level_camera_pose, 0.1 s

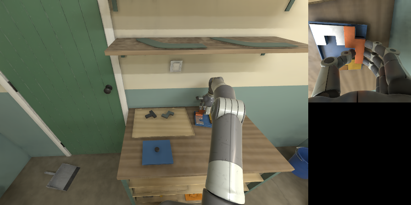R 419 680 736, 2 99 12, 17 -12 98, 21, tips 0 -23 175, 30 21 178, 0 21 178, -30 21 177. Base. Camera 735, 0 63 78, 100 0 0
R605670434502599512517488598021t500500500i500500500m500500500r500500500 B500500500

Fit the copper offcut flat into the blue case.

R605671434502599512517488598006t500525490i500486495m500487496r500487496
